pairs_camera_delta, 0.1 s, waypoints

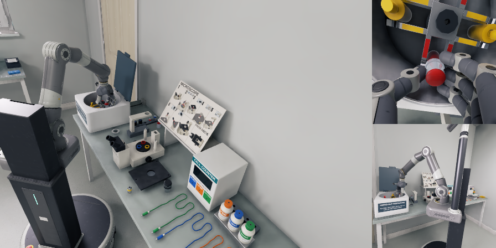R -600 -144 1680, -12 77 62, 68 -40 62, 25, tips 0 -24 176, 30 17 176, 0 25 179, -30 17 176. Base. Camera 1844, 12 -82 -56

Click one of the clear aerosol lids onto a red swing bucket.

position x=-2 y=+2 z=+4 rotation rx=-4.9 ry=+1.6 rz=-3.4 grip=-15 thumb thumb_x=+0 thumb_y=+6 thumb_z=-2 index index_x=+0 index_y=+0 index_z=+0 middle middle_x=+0 middle_y=-11 middle_z=-3 ring ring_x=+0 ring_y=+0 ring_z=+0 | base forward=+0 left=+0 turn_left=+0.0
